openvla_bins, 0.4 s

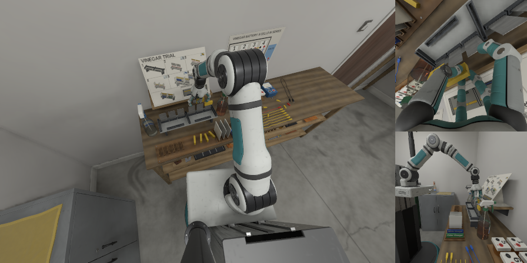R 3 -219 924, -5 38 92, -34 -88 35, 16, tips 0 -7 147, 58 -19 147, 11 17 151, -11 17 150, -58 -19 147. Base. Head -5 58. Camera 892, 0 -53 -85

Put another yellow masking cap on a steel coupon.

128 133 133 135 129 132 2 128 128 128 128 128 128 128 128 128 128 128 128 128 128 128 128 128 128 128 128
